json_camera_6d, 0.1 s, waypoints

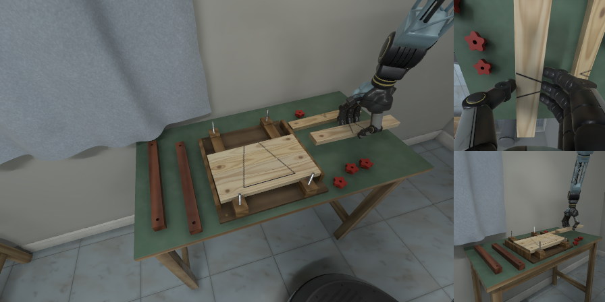R 476 -91 754, 5 64 77, -24 -74 63, 45, tips 0 -37 175, 30 31 178, 0 31 178, -30 31 178. Base. Camera 1385, -5 -67 -74
{"arm": {"position": [0.476, -0.091, 0.754], "rotation": [-0.969, 0.215, -0.121, -0.242, -0.740, 0.627], "gripper": 0.045, "thumb": [0.000, -0.037, 0.175], "index": [0.030, 0.031, 0.178], "middle": [0.000, 0.031, 0.178], "ring": [-0.030, 0.031, 0.178]}, "base": [0.000, 0.000, 0.000]}

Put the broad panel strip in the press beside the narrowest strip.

{"arm": {"position": [0.444, -0.112, 0.732], "rotation": [-0.969, 0.214, -0.122, -0.242, -0.734, 0.634], "gripper": 0.030, "thumb": [0.000, -0.020, 0.171], "index": [0.030, 0.022, 0.176], "middle": [0.000, 0.022, 0.176], "ring": [-0.030, 0.022, 0.176]}, "base": [0.000, 0.000, 0.000]}
